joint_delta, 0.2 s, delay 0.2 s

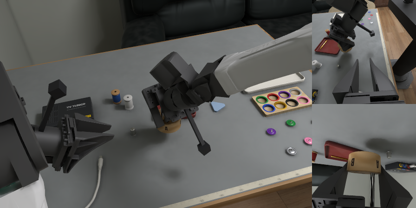R joints 39 49 78 11 112 23, 540 31 828, 72 10 -69, -14 99 0, 69. L joints -10 41 84 75 34 65, 447 204 945, -4 -86 -52, -100 5 0, 26. Camera 20 235 1385, 71 -23 -67, -36 -93 -5

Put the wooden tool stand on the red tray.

R409558403493363362490
